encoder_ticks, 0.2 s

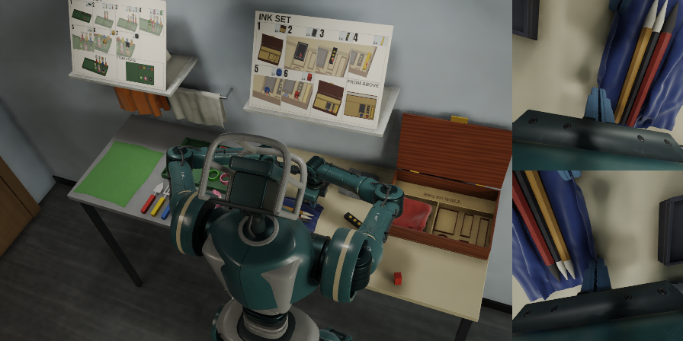R joints 72 8 -95 76 76 -74 -18, 461 37 15, 0 9 -100, 100 -4 0, 2. L joints 76 41 -99 94 81 -68 -38, 464 172 21, 0 -11 -99, -100 3 0, 2. Torso joints 429. Base. Camera -568 -419 1512, 56 36 -75, 39 -91 -15
2864,2136,972,2908,2910,1205,1846,2,2907,2519,927,3118,2975,1275,1616,2,429,0,0,2048

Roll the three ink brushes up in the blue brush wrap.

2865,2129,977,2881,2917,1205,1819,0,2908,2507,932,3092,2983,1272,1600,0,429,0,0,2048
